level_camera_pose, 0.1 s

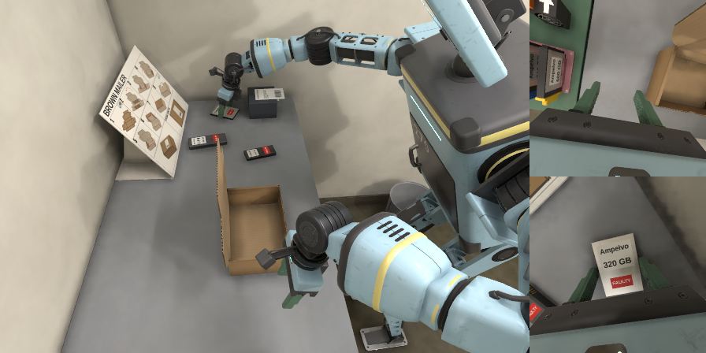R -161 783 1135, -25 96 10, 34 -1 94, 73. L 42 647 314, -26 97 -2, -10 0 100, 60. Base. Camera 801, 0 72 70, 100 0 0
R460696534475596510534499594073 L511662329474597498490500600060 B500500500

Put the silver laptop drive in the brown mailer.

R460696534475596510534499594059
